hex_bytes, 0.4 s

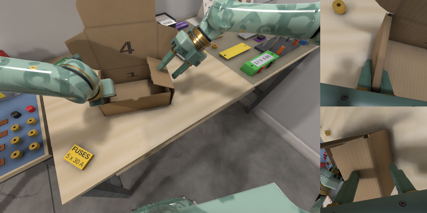R 29 320 371, -64 75 -14, 74 66 16, 60. L -203 381 313, -12 84 53, 97 0 23, 9. Base. Camera 408, 0 82 57, 100 0 0

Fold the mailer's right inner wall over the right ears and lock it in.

80379B9376657F4810894800800800800800800EBE800800800
